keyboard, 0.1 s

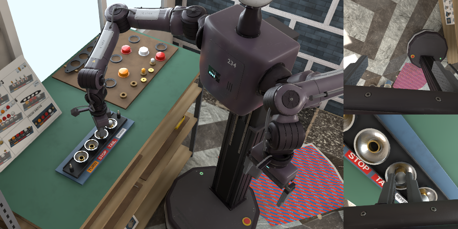R -226 1190 988, 0 100 0, -42 0 91, 16. L 284 838 532, 0 100 0, -61 0 79, 110. Base. Camera 1247, 4 74 68, 100 -5 0

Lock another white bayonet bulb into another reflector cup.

R> z11
